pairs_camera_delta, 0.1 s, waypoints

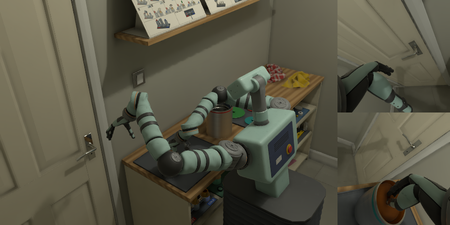R 6 224 1715, 2 83 55, -99 -7 15, 6, tips 11 30 104, 20 45 105, 6 52 105. L -201 103 1447, 6 86 50, 99 -1 -10, 81, tips 13 10 103, 18 -89 104, 3 -90 105. Base. Camera 1168, -6 -86 -50

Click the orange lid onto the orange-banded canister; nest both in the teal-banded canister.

R: position x=-1 y=+0 z=+1 rotation rx=+0.0 ry=+0.0 rz=+0.0 grip=-6 thumb thumb_x=+0 thumb_y=+1 thumb_z=-1 index index_x=+0 index_y=+0 index_z=+0 middle middle_x=+0 middle_y=-1 middle_z=+0 | L: position x=+0 y=+1 z=+0 rotation rx=-0.2 ry=+0.6 rz=+0.5 | base forward=+1 left=+1 turn_left=-0.1
